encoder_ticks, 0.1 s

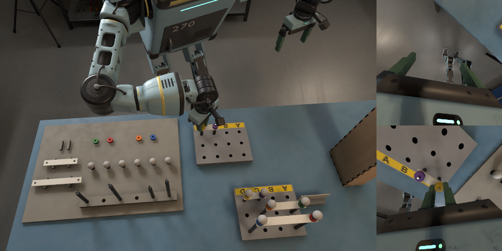R joints 103 36 -90 113 77 -87 53, 438 -132 85, 0 0 -100, 41 -91 0, 21. L joints 115 74 -76 140 -81 98 -114, 331 300 229, 0 0 -100, 0 -100 0, 110. Torso joints 411. Base. Camera 881 -406 923, -47 23 -85, 44 90 0
3215,2461,1026,3334,2922,1060,2650,21,3356,2894,1179,3636,1130,3166,750,110,411,0,0,2048

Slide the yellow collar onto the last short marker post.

3214,2461,1025,3333,2921,1061,2649,33,3356,2894,1179,3636,1130,3166,750,110,411,0,0,2048
